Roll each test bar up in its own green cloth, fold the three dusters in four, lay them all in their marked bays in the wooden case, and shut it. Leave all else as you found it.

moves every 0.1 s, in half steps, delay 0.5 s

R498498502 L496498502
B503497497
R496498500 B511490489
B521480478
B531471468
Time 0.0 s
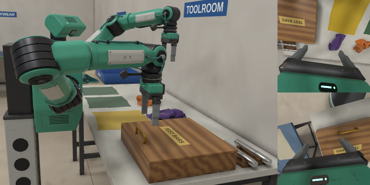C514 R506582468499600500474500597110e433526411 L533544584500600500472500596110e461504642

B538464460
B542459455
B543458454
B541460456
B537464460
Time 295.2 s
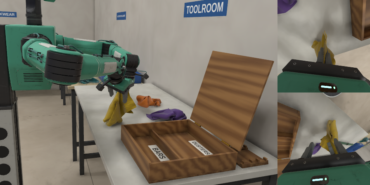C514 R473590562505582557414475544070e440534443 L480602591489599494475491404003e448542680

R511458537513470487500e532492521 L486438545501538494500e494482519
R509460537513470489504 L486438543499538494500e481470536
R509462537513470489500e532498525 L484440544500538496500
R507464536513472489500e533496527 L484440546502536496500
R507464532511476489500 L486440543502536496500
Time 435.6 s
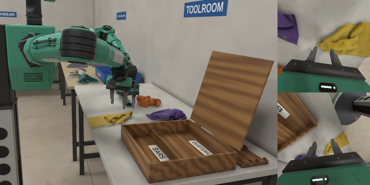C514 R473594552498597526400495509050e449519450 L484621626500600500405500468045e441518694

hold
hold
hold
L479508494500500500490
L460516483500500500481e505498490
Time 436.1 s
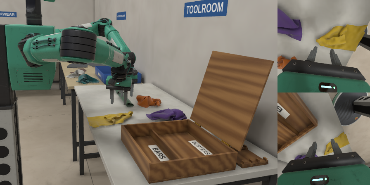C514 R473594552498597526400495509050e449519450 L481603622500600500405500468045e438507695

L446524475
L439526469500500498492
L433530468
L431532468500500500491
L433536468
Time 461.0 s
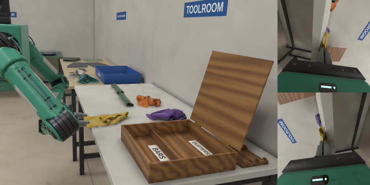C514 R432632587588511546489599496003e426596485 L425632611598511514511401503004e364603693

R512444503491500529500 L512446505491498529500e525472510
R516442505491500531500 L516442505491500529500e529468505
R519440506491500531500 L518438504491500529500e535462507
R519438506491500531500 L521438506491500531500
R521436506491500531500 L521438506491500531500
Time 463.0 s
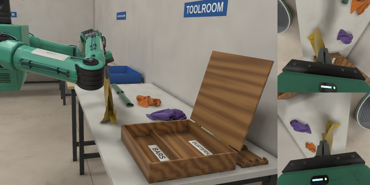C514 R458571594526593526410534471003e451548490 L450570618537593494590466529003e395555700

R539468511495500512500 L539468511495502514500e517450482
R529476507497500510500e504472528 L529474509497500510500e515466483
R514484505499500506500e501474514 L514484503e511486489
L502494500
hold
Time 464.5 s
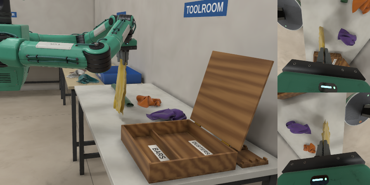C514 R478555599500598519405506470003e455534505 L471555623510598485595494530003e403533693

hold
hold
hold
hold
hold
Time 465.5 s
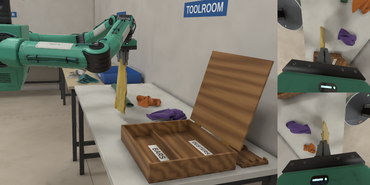C514 R478555599500598519405506470003e455534505 L470555623510598485595494530003e403533693

hold
hold
hold
hold
hold
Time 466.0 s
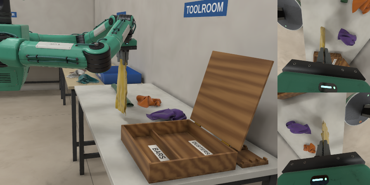C514 R478555599500598519405506470003e455534505 L470555623510598485595494530003e403533693

hold
hold
hold
hold
hold
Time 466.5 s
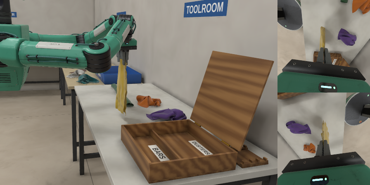C514 R478555599500598519405506470003e455534505 L470555623510598485595494530003e403533693

R513502487498502502500 L513502487500500502500
R530506473 L532504473
R545508460 L547508460498500502500
R552510453500500502500 L554510455498500502500
R552510453498502504500 L552510455498502504500
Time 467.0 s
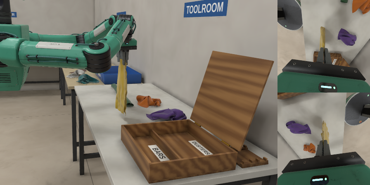C514 R478555599500598519405506470003e455534505 L470555623510598485595494530003e403533693

R548512458498502504500 L548510458
R537512465498502502500 L537512463498502502500
R523514470498502502500 L523514470500500502500
R508516479500500500500 L508516479500500500500
R495518484502500496500 L497516484500500496500
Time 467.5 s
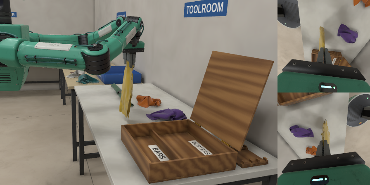C514 R488557590498598518405503470003e455535501 L481557614508598484595497530003e409532683

R485518487501500494500 L487520489501500492500
R479520488501500492500 L479524490503500492500
R477526488501500492500e491514469 L475526488503500492500e491514517
R473528488503500492500 L473526486501500490500
R467530487503500490500 L467528487501500490500
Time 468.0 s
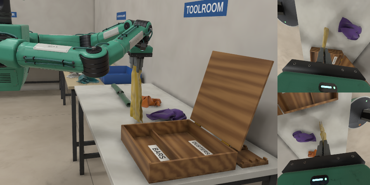C514 R496562582496598517404501471003e454537497 L489561606505599484596500528003e415532670

R461532487503500488500 L461534487503500488500
R457534486503500488500 L454536484505500486500
R450536484505500488500 L450536484505500486500
R446538483505500486500 L446538485503500488500
R446540483503500488500 L446540485503500490500
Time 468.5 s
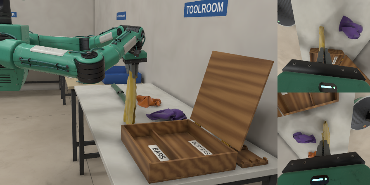C514 R491569578504598520405509472003e451541488 L484568602514598486595491529003e413536674

R446542485503500490500 L444542485503500492500
R447542487501500492500 L447542487501500492500
R445544487501500494500 L445544487501500494500
R445544487502500496500 L445544487502500496500
R449542489502498496500 L449542487502500496500
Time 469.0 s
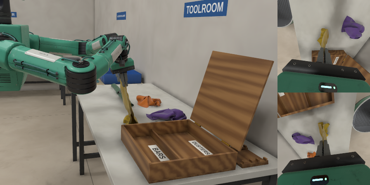C514 R478579573516596523407522472003e446548475 L472579598526596490593478528003e410543681

R453540488502500496500 L453540488502500496500
R457540490500500500500e486512483 L457540490500500500500e492520503
R461538491498500504500 L461538491498500504500
R465534493497500506500 L463536493497500508500
R465536493497500508500 L465536493497500508500
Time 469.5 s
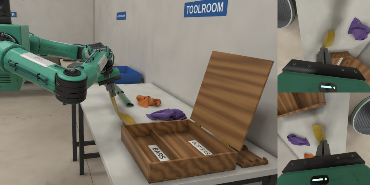C514 R464591569522594525408529473003e440554466 L457591594532594492592471527003e407551684

R467532493497500508500 L469532495499500508500
R471528495499500506500 L471528495499502506500
R476524496499500506500 L475522494499502506500
R482518498498500504500 L480516498498500504500
R488508499 L488510499
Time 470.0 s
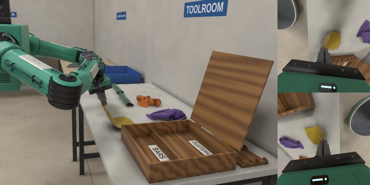C514 R454601567520595524408527473003e436558462 L447601591529595491592474528003e405557684

hold
hold
hold
hold
hold
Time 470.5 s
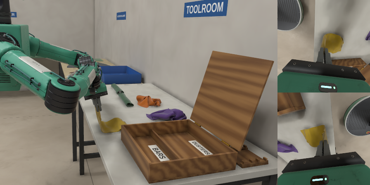C514 R448608565515596523406521472003e434561460 L441608589525596490594479528003e403562684

R498498502 L498496502
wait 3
R502490504499500506500 L500490504499498506500
R507480505495498512500 L505482506495498512500
R513474507493496517500 L509474505493498517500
R515472509494496519500 L513474507494498519500
R515476509494496521500 L513478507494496519500
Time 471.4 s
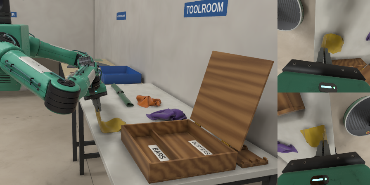C514 R448608565515596523406521472003e434561460 L441608589525596490594479528003e403563684

R517482509494498521500 L515482507494496519500
R519492510494498519500 L519490508494498519500
R523498510493498517500 L521500510494498519500
R527504512494498519500 L525506512494498519500
R529508513494498519500 L527508514494498519500
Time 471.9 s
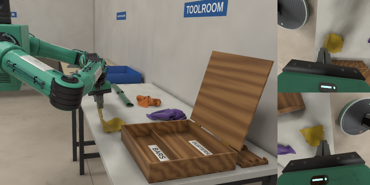C514 R451604566503598519405509470003e437559464 L444604590514598486595491530003e404561684

R531512515493498517500 L529510515493496517500
R534512517493498517500 L531512515493496517500
R531512515495498516500 L529514515493498517500
R529516513495498514500 L527516516493498515500
R529520513495496512500 L527520514495498512500
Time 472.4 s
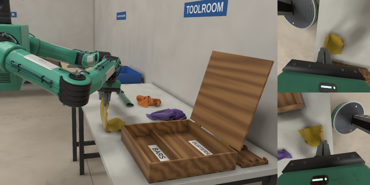C514 R457602569485598513406490467003e442558472 L449602592496598481594510532003e405561683

R529524515493496513500 L527524514495498512500
R529530515493498513500 L527530514495496512500
R527536514495498512500e513506551 L527536514495496512500
R525538514495498510500 L523536512495498512500
R523534512497498508500 L521534512497498510500
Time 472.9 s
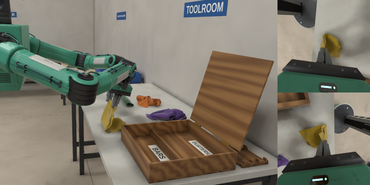C514 R466607573469595508410473467003e446560483 L458607596481595474590527534003e406563679

R517530511497498508500 L517530511497498506500
R513522507497498506500 L513524507496498504500
R506510503 L505512506
R500502502
L496496500502500500500
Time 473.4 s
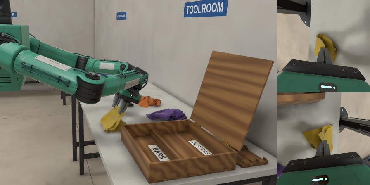C514 R475615576458591502415461466003e449562496 L466615600470590470585540534003e408567673

Le507490491
hold
hold
L498500502
hold
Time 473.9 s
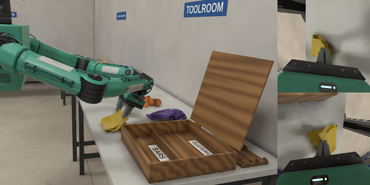C514 R478621578454589499417456465003e450564502 L469621601467588467583544534003e408569670

R502506502500500502500 L502506502498500502500
R506520503498500504500 L506514503496500504500
R510530505497500506500 L510522505497500506500
R513534507497500506500 L513524507497500506500
R511530507497500506500 L512522505499500506500
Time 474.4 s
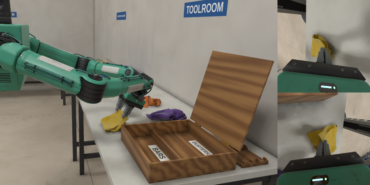C514 R478621578454589499417456466003e450564502 L469621601467589468583544535003e409567670

R509524505498500504510 L509516505498500504505
R506512503498500502506 L504506504
R502502500500500500504 L502500504500500500512
R500496502 L502496502
R500496500500500498508 L500496500500500500508
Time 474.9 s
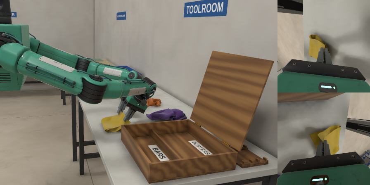C514 R481627579450586498419452466003e450566508 L472625602463586466581548533003e410569665

R500496502 L500496500
R500494502500500500500 L500496502
R506494503 L506494503502500498500
R513492507502500496504 L512492505502500496505
R519488510503500494500 L521488508501500494500
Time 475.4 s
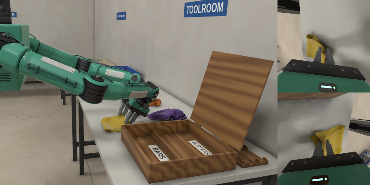C514 R483630580448585497420450467016e449567513 L474628603461585465580550533015e411569661

R525486510503500492500 L525486512503500492500
R525484510503500490500 L523484512505500490500
R519480508505500488505 L517480511505500488505
R508470503507500485500 L507472509505500486500
R502460496506502481504 L497464512507500483503
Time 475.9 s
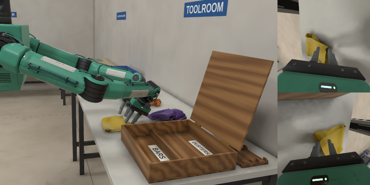C514 R485629581449586498419451466028e450566514 L476627604462586466581549533028e412567660

R497444488508504479500e505476443 L489450515508502479500e491478555
R495432484510502477503e502470434 L483438516510502475504
R492426483510502475500e498470434 L483434518510502475500
R492428483510504475504 L483436518510504477503
R494438482508502479500 L485444515508504479500
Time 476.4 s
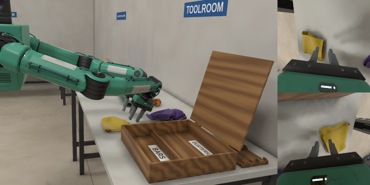C514 R491625583457590502415461464033e451563514 L482622606470590469585540535033e413564661

R497450486507502485500 L487456511505502484500
R497470492503502492500 L493474509503500492500
L496490504
L498498500500500500500
hold
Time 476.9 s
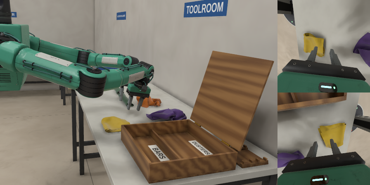C514 R490608579479597510408483465044e450556495 L479607610490597478592517535043e409557678

hold
B504500500
B511500500
B521500500
B531499500
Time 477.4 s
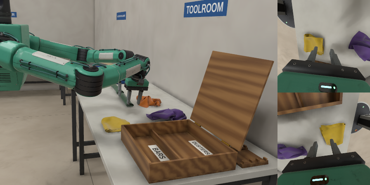C514 R490601576486598513407491465044e450554489 L478601612498598481593509535043e407554682

B539499500
B544499500
B547499499
R494494501 B549499499
B548500500
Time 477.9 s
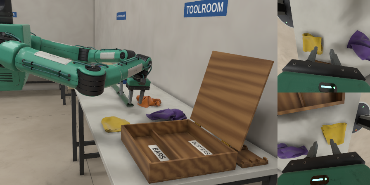C514 R494601578486598514407492465044e454554491 L481601613498598481593509535043e411554683

B546500500
B542499500
B537499500
B528500500
B519500500
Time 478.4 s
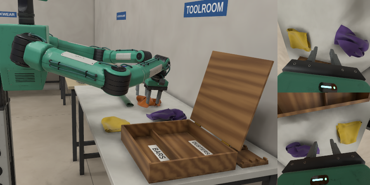C514 R517601584486598513407491466044e477554496 L505601619498598481593509535043e434554689

B509500500
hold
hold
hold
hold
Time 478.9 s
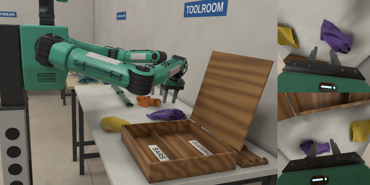C514 R538602589485598513407491466044e497554502 L526602625497598481593509535043e455554695

R493502511500506498500 L505502512498506496500
R480500518500514498500 L506502522497514492500
R470498525500520496500 L509500531497520490500
R466498527498522496500 L511502537495522490500
R465500531498524496500 L514504541495524490500
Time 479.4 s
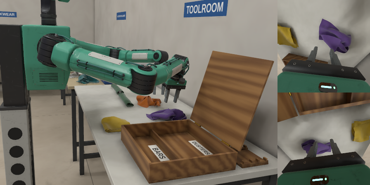C514 R539601590486598514407491465044e499554503 L527601625498598481593509535043e457554696

R465502533499526494500 L514504543495526488500
R463502535499528494500 L516504545495526486500
R461500536497528494500 L516504543493528487500
R463500535498526496500 L516504541493528487500
R465502535500526496497 L514504539495530484500
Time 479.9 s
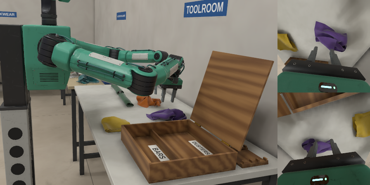C514 R534601594490598514403493478044e499555503 L530602631501598478597504522043e455555699

R471502535499526494500 L511504533495530484500
R473502535500522496500 L510504527493530487500
R475502532500520498500e505504530 L508504517493530487500
R477504532500520500500e505502532 L505504512495528484500
R479506534500520500500 L500504504494526482500
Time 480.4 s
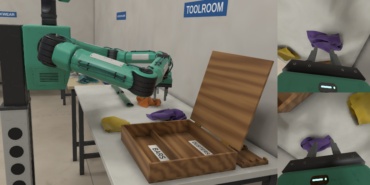C514 R525602604498599514400498503044e499557507 L534604642506596472600493497043e451557705

R479508536500522500500 L498504498492524483500
R479508538500522500500 L500504496492524481500
R481508538500520502500 L502504496492526477500e489514509
R483508536502518500500 L500504496490528477500
R481508534502518500500 L499504494490528477500
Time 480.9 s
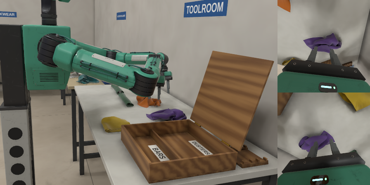C514 R519603613504599513403501524041e500558514 L537605649509593464593479471043e447559708

R481508532500518500500 L499504492490528477500
R485508529500516500500 L497504494490528477500
R486506527500514500500 L500502496492528477500
R488506523500512500500 L499504494492528477500
R490506519502510500500 L499504492490526477500
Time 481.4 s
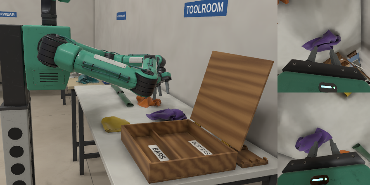C514 R514606623506599512409500542041e501561524 L538607649516587454578460452043e443563711

R491504513502508500500 L497506494490526479500
L497502494492524481500
R496498500 L497502494494522482500
L498500496495520484500
L497502494495518486500
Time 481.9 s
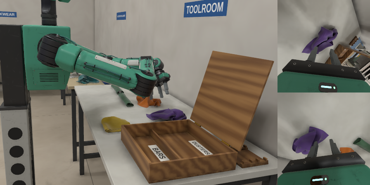C514 R510608631508599511416500555041e500564532 L538608647520578442552441439043e440570712

L498502496495514488500
L498500496495510490500
L498498496497506494500
hold
hold
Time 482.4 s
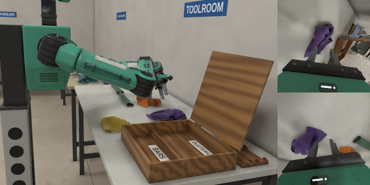C514 R509609633508599512418500558041e500564534 L538610646519570432527429435043e438575711

hold
hold
hold
R500500496 L498498496
hold
